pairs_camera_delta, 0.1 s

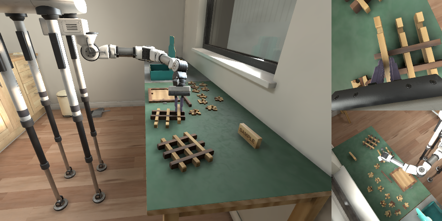R 68 -5 879, -2 100 3, -100 -3 5, 14. Base. Camera 1254, 1 -89 -45

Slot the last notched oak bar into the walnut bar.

position x=-2 y=+2 z=+3 rotation rx=-0.2 ry=-0.7 rz=+0.2 grip=-14 | base forward=+0 left=+0 turn_left=+0.0
